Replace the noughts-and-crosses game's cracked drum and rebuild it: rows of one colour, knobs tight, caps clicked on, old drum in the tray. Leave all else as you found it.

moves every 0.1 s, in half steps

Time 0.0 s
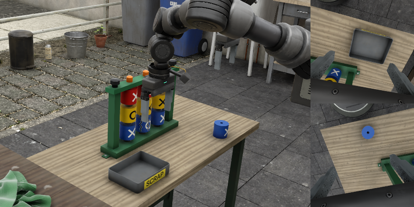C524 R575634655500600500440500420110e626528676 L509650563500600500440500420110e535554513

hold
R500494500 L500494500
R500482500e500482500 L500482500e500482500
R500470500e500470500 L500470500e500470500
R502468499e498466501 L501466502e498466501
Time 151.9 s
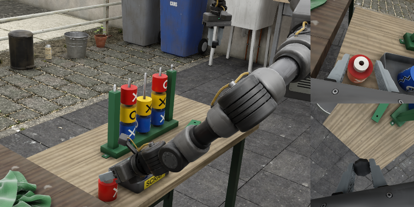C524 R568625693500600500406500465029e614530729 L475685528436557551562500579052e555597469

L488518510500500500466
L495508504
hold
hold
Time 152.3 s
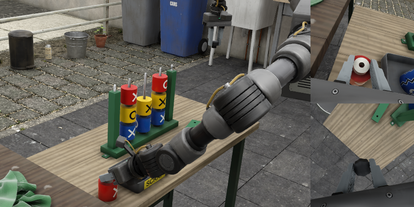C524 R568625693500600500406500465029e614530729 L474687529436557551562500579031e553599471

L500500500
hold
L500500500
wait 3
L500484500
L501466504
L505442525
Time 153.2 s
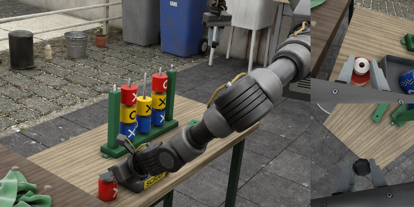C524 R568625693500600500406500465029e614530729 L473684529436557550562500579031e554598470

L513426550
L518420576
L522424589
L525430599
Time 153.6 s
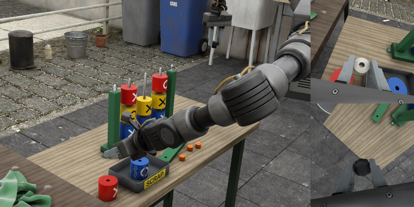C524 R568625693500600500406500465029e614530729 L476670541435557550561500579031e556593468

L526434601
L524436603
L526442603e454482536
L527442607
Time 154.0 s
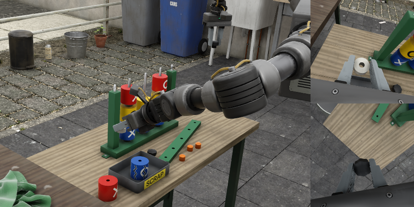C524 R568625693500600500406500465029e614530729 L481658561436557550562500579031e550591472

L527444605
L526444607
L526446607
L526446609e429460592
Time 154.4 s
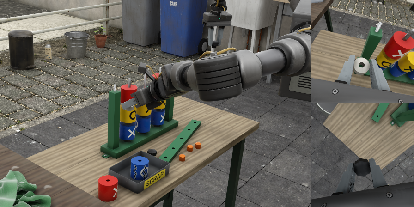C524 R568625693500600500406500465029e614530729 L486647581436557551562500579031e538587484

L528448609
L528448609
L528448609
L528450609
